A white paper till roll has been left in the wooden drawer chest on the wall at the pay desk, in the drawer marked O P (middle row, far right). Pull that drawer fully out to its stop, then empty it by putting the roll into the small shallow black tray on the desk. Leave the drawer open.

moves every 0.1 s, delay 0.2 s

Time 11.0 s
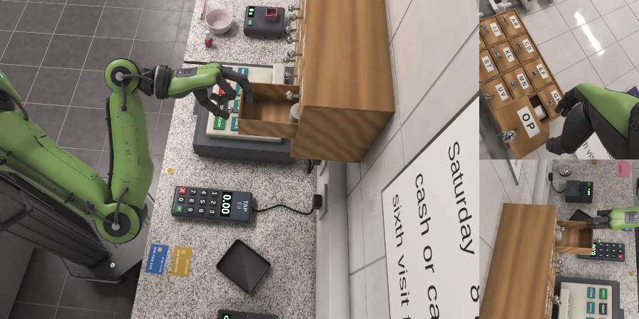C565 R497660357567566467574440531050t515515625i523579625m506580625r490540566e438686307

R511495507492498513500
R511497506493498512500
R509498504495498510500
R507498503497499507500
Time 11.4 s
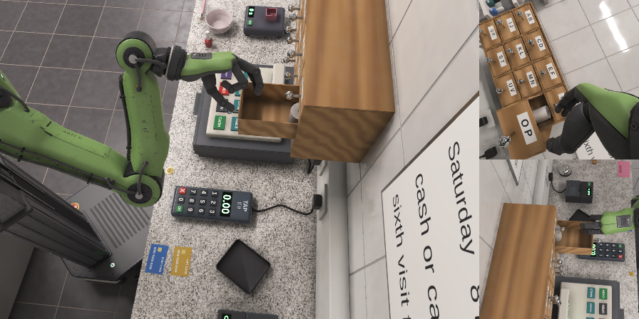C565 R501658360554574459583459537050t515515625i523579625m506580625r490540566e445689327

R505498502498499504500
R502499501499499502500
R500500500
R499500500500500500500
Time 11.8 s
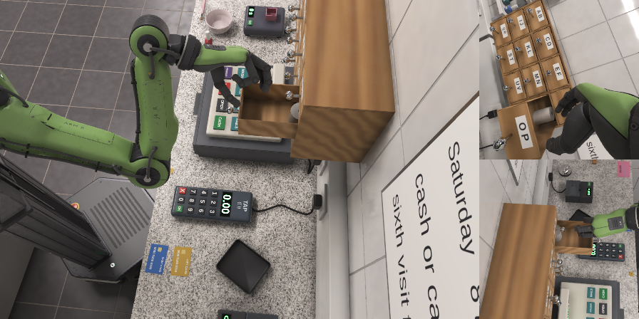C565 R504657361546577456587471541050t515515625i523579625m506580625r490540566e448687336

hold
Ri500501500
R500500500t515506501i501511500m500504501r500500502
Rt542529493i502532495m500520502r500498515
Rt553551477i503550483m499543497r497524547
Rt537567460i502547476m498561482r493575548
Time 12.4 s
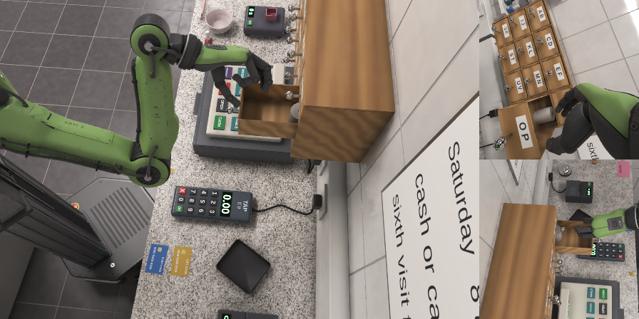C565 R504657361546577456587472541051t518515625i524582625m506580625r490540566e448687336

Rt504564455i501528482m498547480r493605514
Rt487543469i500513490m499526484
Rt489518486i500506494m500510491r499528486
Rt493503500i501500500m500497503r500502497
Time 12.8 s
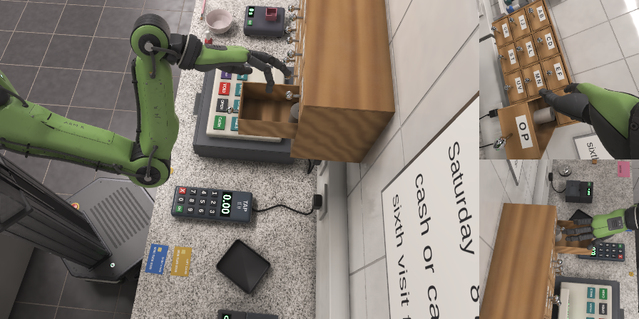C565 R504657361546577456587472541035t569591582i526637603m504644611r483625614e448687336

Rt495493510i502491508m500450520r501473515
Rt488486516i502480515m500402500r505423507
Rt479481516i502477515m501403458r507403469
Rt478485510i501483509m502442442r506429444
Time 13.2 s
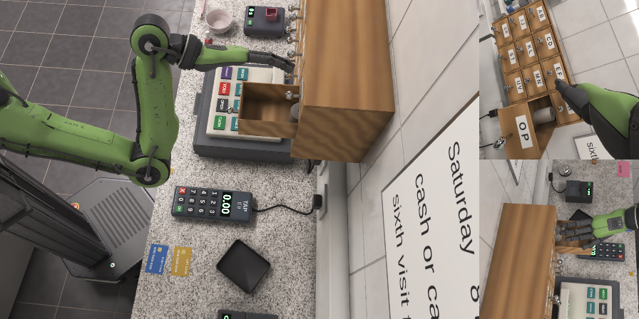C565 R504657361546577456587472541014t557597582i528632609m504620623r483624613e448687336

Rt485491503i501492503r503475448
Ri500496501
Rt498497501i500502498m500500493r500501492
R500500500t499499501i500503498m500501495
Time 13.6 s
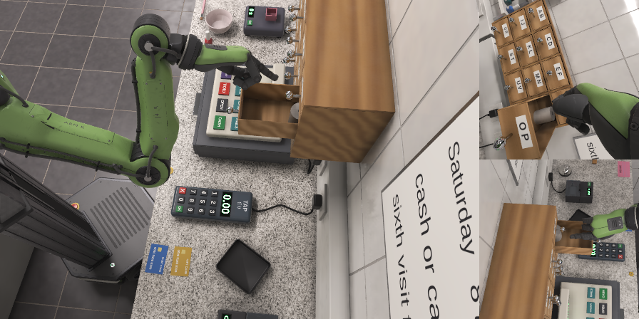C565 R504657361546577456587472541000t535581594i528608623m506540571r490537567e448687336

R502502500502501500500t500499501i501505497
R503506500503502500500t500499499i501504497
R504509500506504500500i501504497
R505512501508505500500i501504497
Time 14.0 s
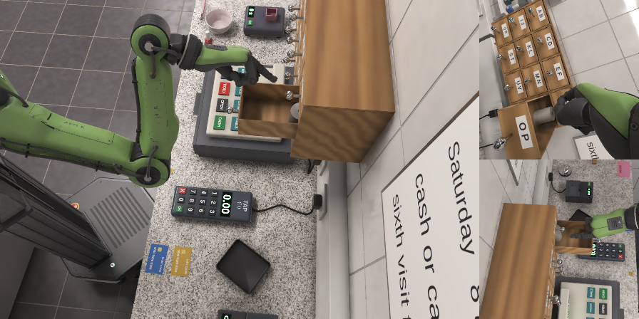C565 R504658361545578457587471540000t533578595i528606624m506540564r490538559e448687335

R506515501510507501500i500504497
R506517501512509502500i500504497
R506518501513510502500i500504497
R505519501513510502500i501504497
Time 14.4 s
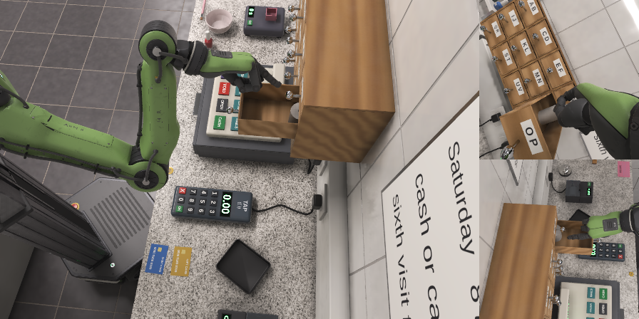C565 R506663362542582462590468530000t533578594i528606624m506540564r490538559e446689334

R505518501512510502500i501504497
R505516501511509502500i501504497
R505515502510508502500i500504497
R504514502509508502500i500504497
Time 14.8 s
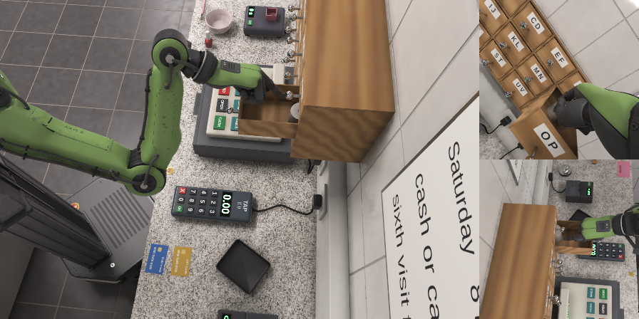C565 R508672362534590474594467508000t533578594i528606624m506540564r490538559e445692332

R504513502508507502500i500504497
R506514502506506501500t500500501i501504497
R509512502504504501500i501504497
R512509502503502500500i501504497
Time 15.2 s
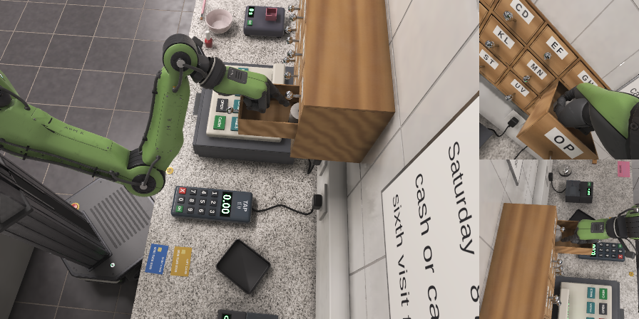C565 R511677364528594483595470493000t533578594i528606624m506540564r490538559e444693333

R513506501502501500500i501504497
R511504500501501501500
R509502500i500504497
R506501500501501501500i500504497
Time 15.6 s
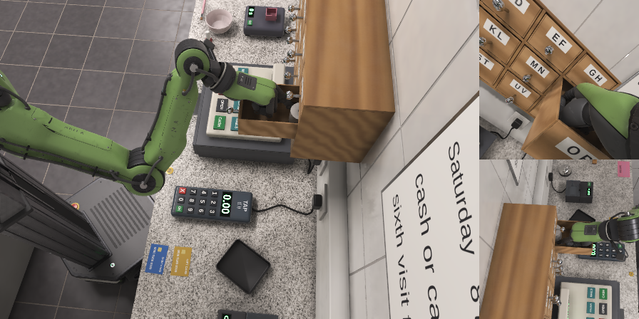C565 R515681364527595486595472489000t533578595i528606624m506540564r490538559e444693333

R503501499i500504497
R500500498500501500500i501504497
R499500495499501500500
R498500493499502500500
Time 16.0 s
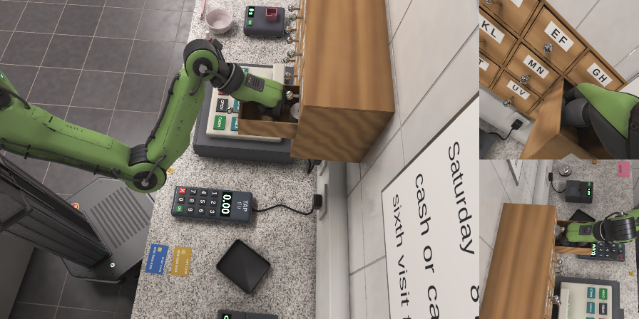C565 R518682364525596487596473488000t533578595i528606624m506540564r490538559e444692335

R498500492499502500500i500504498
R497500492499502500500i500504497
R495499494i500504498
R494499497499501500500i500504497
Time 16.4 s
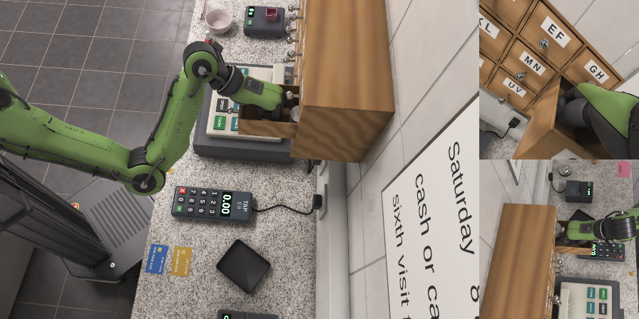C565 R517682362525596485595473486000t533578595i529606624m506540564r490538559e444692333

R492500499i499504497
R491500499500501500500i499505496
R490500499
R490499500501501501500i499504496
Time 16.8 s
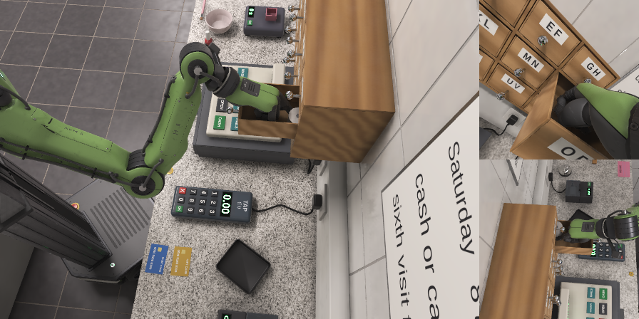C565 R514682361525596483595473485000t533578595i529606624m506540564r490538559e443693331

R490499500i498503497
R491499500i498501498
R492500502i497499499
R493499505501499499500t500498501i497500499
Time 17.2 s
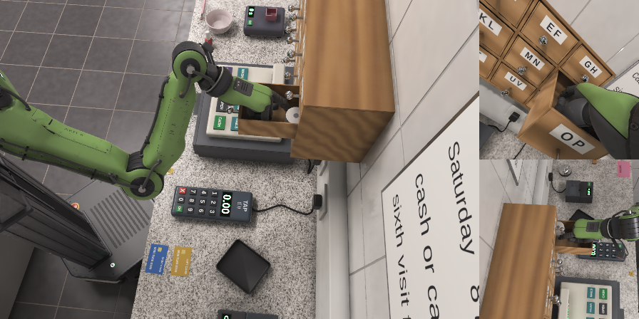C565 R511682361523596484595474484000t533579594i530610620m506540564r490538559e443693331

Ri498501500
Rt500497502i500499501
Ri501498502
Rt501496503i501497503
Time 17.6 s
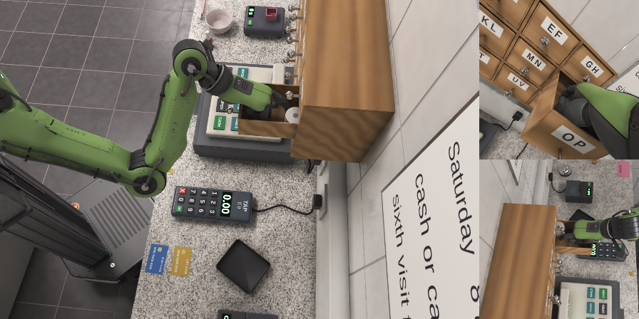C565 R511682362521597486596477483000t532580593i527611619m506540564r490538559e444693333

R495500499t501496503i501497502
R500497500498498497500i501500501
R505494500497497497500i501502500
R507492498495495497500t500499501i500502500
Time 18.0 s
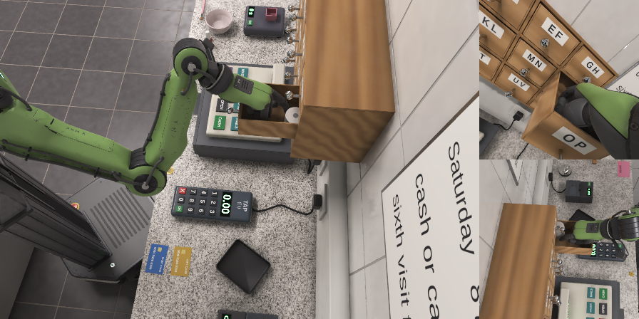C565 R511682362521597486596477483000t533579594i528608621m506540564r490538559e444693334

R508493495492493498500t500501499
R506494493490491499500t500502499
R504493494488490499500
R502492495488490499500
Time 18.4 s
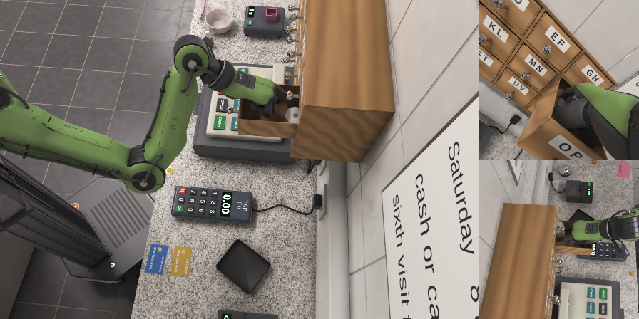C565 R514679362525595480596474494000t533576595i529610621m506540564r490538559e445691333

R501492495487490499500
R502493495488491499500
R502495495489492499500
R502496495491494499500
